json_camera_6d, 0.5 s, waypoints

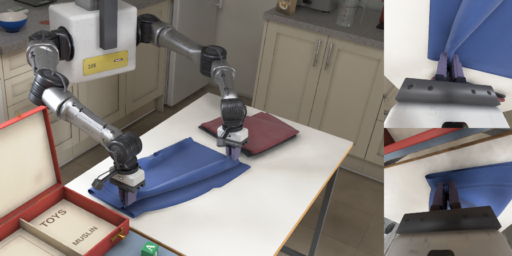R -189 209 1480, -1 89 46, -81 -27 51, 9. L 143 94 1728, 6 91 42, -80 -21 57, 10. Base. Camera 969, 8 -86 -50
{"right": {"position": [-0.189, 0.209, 1.480], "rotation": [-0.582, 0.365, -0.727, -0.813, -0.274, 0.514], "gripper": 0.009}, "left": {"position": [0.143, 0.094, 1.728], "rotation": [-0.603, 0.364, -0.710, -0.795, -0.209, 0.569], "gripper": 0.010}, "base": [0.000, 0.000, 0.000]}

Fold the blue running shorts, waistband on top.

{"right": {"position": [-0.190, 0.213, 1.482], "rotation": [-0.582, 0.363, -0.727, -0.813, -0.273, 0.514], "gripper": 0.004}, "left": {"position": [0.143, 0.104, 1.731], "rotation": [-0.603, 0.366, -0.709, -0.795, -0.204, 0.571], "gripper": 0.006}, "base": [0.000, 0.000, 0.000]}
